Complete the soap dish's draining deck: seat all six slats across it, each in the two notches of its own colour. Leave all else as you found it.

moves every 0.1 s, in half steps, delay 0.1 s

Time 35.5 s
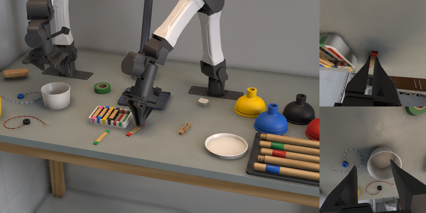C528 R406696680499600499596501472075 L483721628471586458583501444011

hold
L500504500
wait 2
L500494500
L498482501
L492460510500496500500
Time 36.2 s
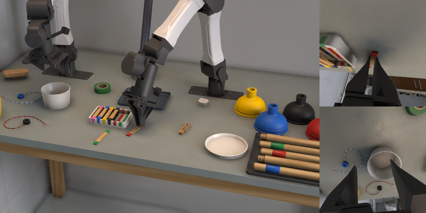C528 R406696680499600499596501472075 L483720628471586458583501444011

L481444519500490500500
L465446537500480500500
L450458552500472500500
L443474559501468502500
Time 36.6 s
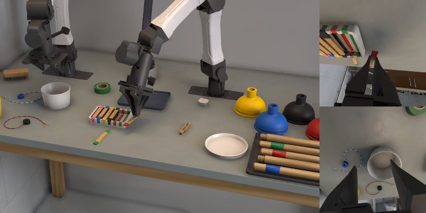C528 R406696680499600499596501472075 L479712631473586456586501449011

L443492559501468502500
L452510551502474499500
L465520537500480500500
L481520519500488500500
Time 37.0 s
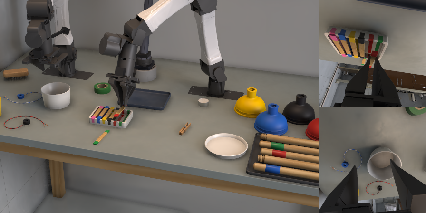C528 R406696680499600499596501472075 L468710642482586453594502467011

L494516509
hold
hold
hold
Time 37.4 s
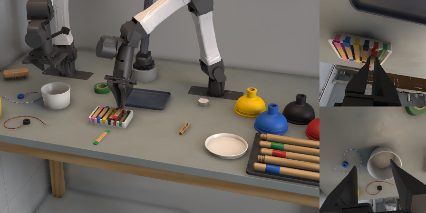C528 R406696680499600499596501472075 L466713645483586452595502470011

L501506497
L499510496
L498512497497498499500
L498514497
L499514496
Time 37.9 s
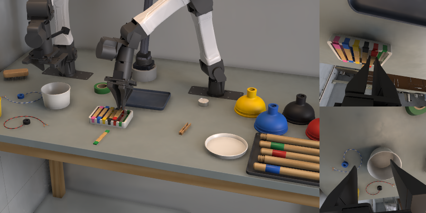C528 R406696680499600499596501472075 L466714645483586452595502470011

L501514497500498500500
hold
hold
L499500503
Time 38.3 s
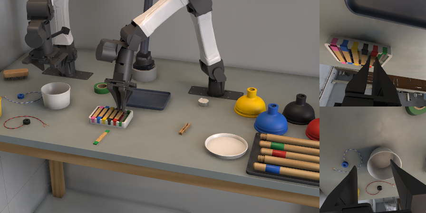C528 R406696680499600499596501472075 L466716644484586452596502471011

L500494507498498501500
L503494512
L505498516498498501500
L503506512
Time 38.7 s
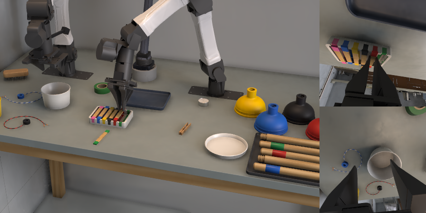C528 R406696680499600499596501472075 L467715646484586451596502471011

L502510506
L499510503
hold
hold
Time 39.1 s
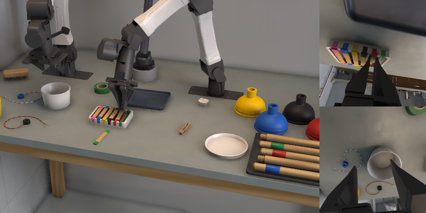C528 R406696680499600499596501472075 L467716647484585450596501472011

hold
L499500503500500500500
L499496503
L498496501
L498500501
L498506501
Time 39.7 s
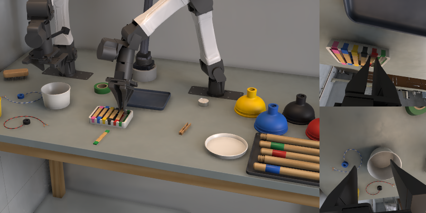C528 R406696680499600499596501472075 L467716647484585450596501471011

L500510500
L500510500
hold
L499508503501502502500
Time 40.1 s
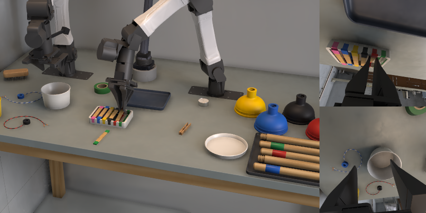C528 R406696680499600499596501472075 L467716646484585450596501472011

hold
hold
L498504501502500499505
L498502501
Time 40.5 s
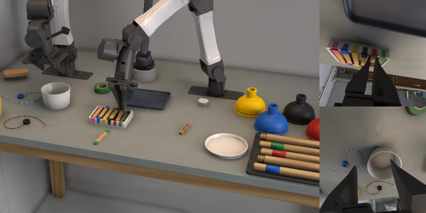C528 R406696680499600499596501472075 L467716646483585449596502471013

hold
L498500501501500502500
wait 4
L498494501
L498488501
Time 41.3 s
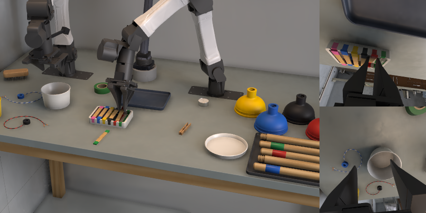C528 R406696680499600499596501472075 L467716646484585449596501471016

L497476499
L496468493
L489468476502504499500
L482474457502506499500
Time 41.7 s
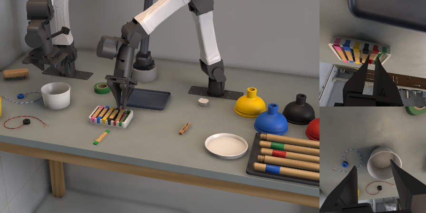C528 R406696680499600499596501472075 L466713646483585449596502471016

L475482440502508499500
L472490432502510499500
L471500426503510498500
L472508425503510498500
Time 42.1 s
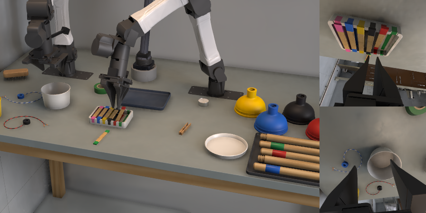C528 R406696680499600499596501472075 L463709637482585450595502468016

L474518427502510496500
L474524431502510496500
L478532445502508499500
L486536464502506499500
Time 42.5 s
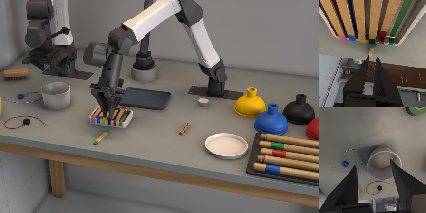C528 R406696680499600499596501472075 L457711621479585452592501462016

L494532480
L496520491
L496510498
hold
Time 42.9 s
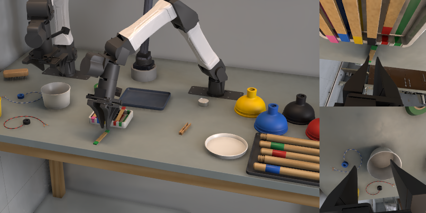C528 R406696680499600499596501472075 L455716617479586453592501460016

hold
hold
L497510499500502500506
L497516499
L497518499
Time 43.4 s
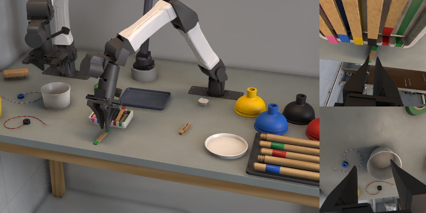C528 R406696680499600499596501472075 L455717616479586453592501460020

L497518499503502501500
L497516499
L497512502
L497508499
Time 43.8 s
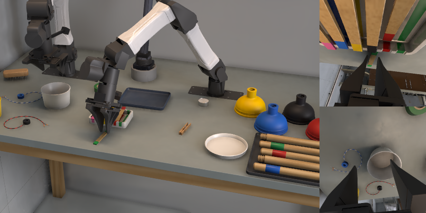C528 R406696680499600499596501472075 L455720616479586454591501459022

hold
hold
L498504501500502500488
hold
hold
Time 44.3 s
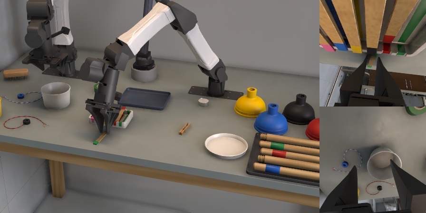C528 R406696680499600499596501472075 L455720616478586454591501459014

L500504500500502500497
hold
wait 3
L499494503
L502484503500500500500
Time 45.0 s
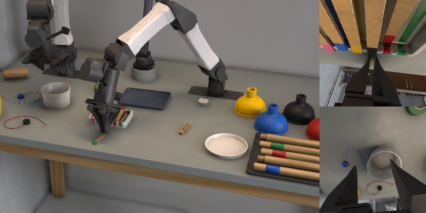C528 R406696680499600499596501472075 L455720616478586454591501459011

L512464514500498500500
L517446527500496500500
L528446544500492500500
L538460559500490500500
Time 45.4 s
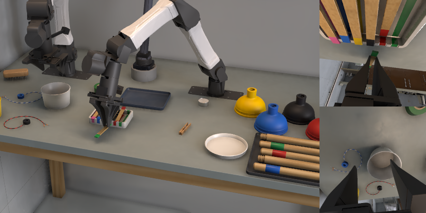C528 R406696680499600499596501472075 L456715619478586454591501460011

L544476567500490500500
L546486570500490500500
L546494570500488500500
L544500567500488500500
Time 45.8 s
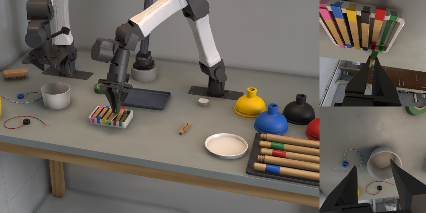C528 R406696680499600499596501472075 L464709632481586453594502466011

L536510555500490500500
L530518542500492500500
L518518524
L507514507
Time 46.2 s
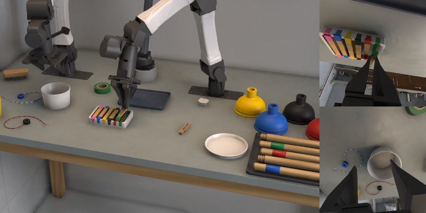C528 R406696680499600499596501472075 L471712642484587453596502471011

L500508500
hold
hold
hold
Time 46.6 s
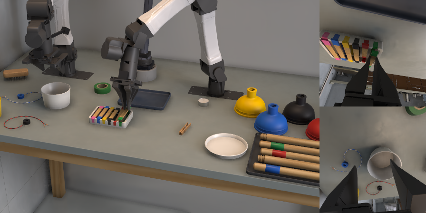C528 R406696680499600499596501472075 L471713643484587453596502471011

L498504497
L498508497
L496512498
L497514499
L499514498
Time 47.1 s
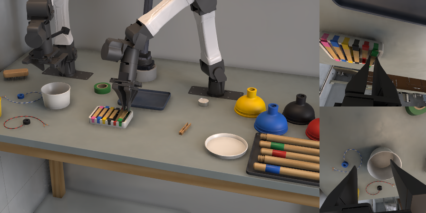C528 R406696680499600499596501472075 L471714643484587453596502471011

L499512498
L499510498
hold
hold
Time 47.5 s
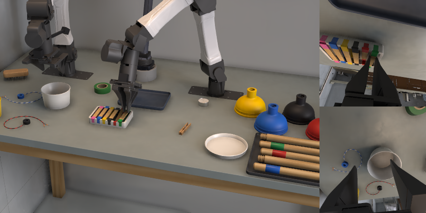C528 R406696680499600499596501472075 L471716643484586452596501471011

L498500501
L501494502
L501496502503498501500
L502498503
L502506503
L502512503
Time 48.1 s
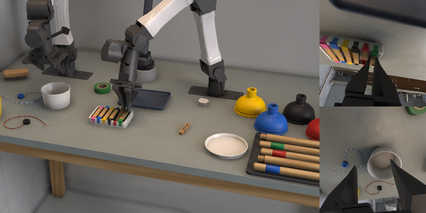C528 R406696680499600499596501472075 L471715643484587452596502472011

L501512502
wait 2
L500502500
L502496499
L502496496502498499500
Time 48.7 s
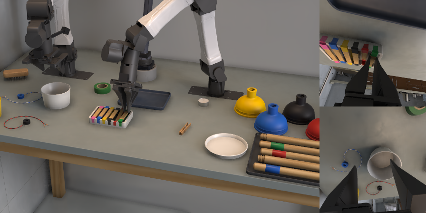C528 R406696680499600499596501472075 L471716643484586452596502472011

L501500494500498500500
L499508496
L501512497
L502512499
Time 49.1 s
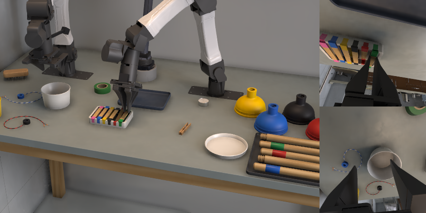C528 R406696680499600499596501472075 L471715642484586452596502472011

hold
hold
L500506500500500500504
L499502498
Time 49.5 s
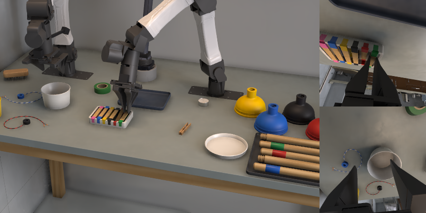C528 R406696680499600499596501472075 L471716642484586452596502472012

hold
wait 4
L500496500
L498490501
L499482503502500499500
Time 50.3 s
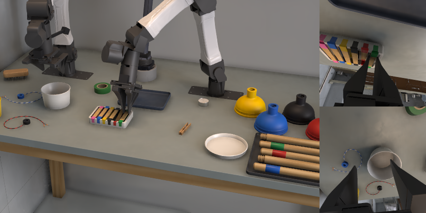C528 R406696680499600499596501472075 L471716642484586452596503472015

L498476504505500497500
L494478506509500496500
L489486509514502496500
L487494513518502495500
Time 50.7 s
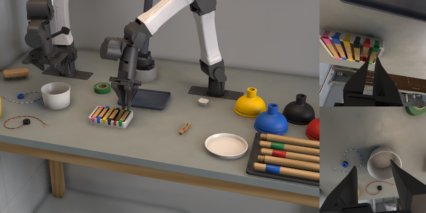C528 R406696680499600499596501472075 L470712642485588454596502472015

L487498513518502495500
L487500513518500495500
L488504510518500495500
L491506508
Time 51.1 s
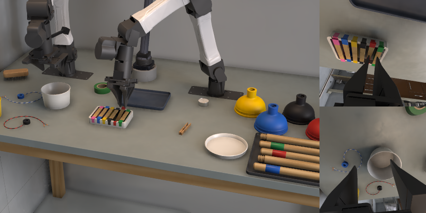C528 R406696680499600499596501472075 L468711644487592464596502471015

L496508505506500498500
L501508502503500498500
hold
hold
